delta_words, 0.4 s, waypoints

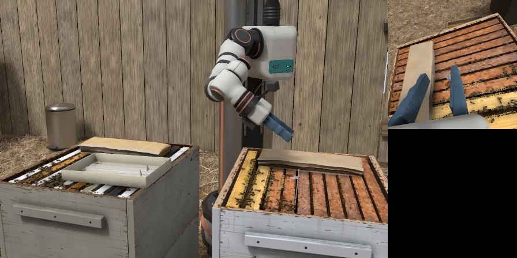R 242 271 1057, 78 59 -22, -26 -2 -97, 49. Camera 987, 0 23 97, 100 0 0

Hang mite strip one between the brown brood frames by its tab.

R left 5 up 14 away 1 tipaway 0 open 46
